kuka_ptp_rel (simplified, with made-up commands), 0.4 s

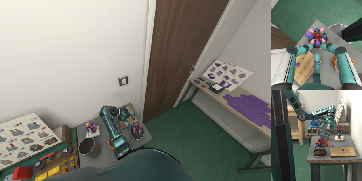R joints -52 19 87 -65 -109 -125, 391 170 166, 2 -50 -87, -83 48 -29, 27, tips 0 -22 153, 19 11 152, -19 11 152. Torso joints 835. Base. Head 20 47. Camera 105 28 880, 64 23 -73, 34 -94 0

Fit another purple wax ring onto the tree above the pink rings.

PTP_REL {A1 4.57, A2 -2.30, A3 6.86, A4 6.98, A5 -1.96, A6 16.15}
GRIP(27.3)
